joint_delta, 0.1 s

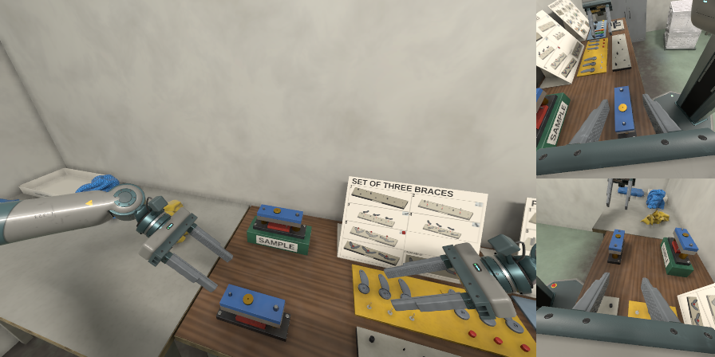R joints 3 96 -18 130 -44 37 -66, 431 -284 195, 22 79 -57, 96 -27 0, 67. L joints 91 58 -98 117 -45 52 -67, 470 113 206, -22 -77 -60, -96 28 -1, 70. Torso joints 688. Base. Camera 145 -1 639, 87 0 -49, 0 -100 0

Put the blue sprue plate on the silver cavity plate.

done
